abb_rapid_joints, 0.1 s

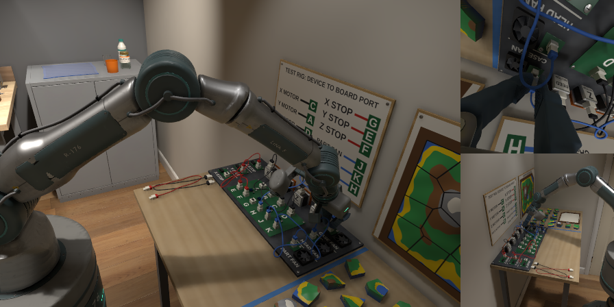R joints -5 50 76 28 33 -49, 785 134 57, 37 29 -88, -56 83 5, 9. Torso joints 159. Base. Camera 431 -500 628, 9 87 -49, 100 -8 5
MoveAbsJ [-5.3,49.9,75.8,28.0,33.3,-48.6], vmax, fine, tool0;
g_MoveTo 9.3;
Set_torso [159.3];
Set_base [0.0,0.0,0.0];

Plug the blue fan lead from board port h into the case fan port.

MoveAbsJ [-4.6,49.8,77.2,33.4,32.1,-55.9], vmax, fine, tool0;
g_MoveTo 0.0;
Set_base [-0.1,0.0,0.0];
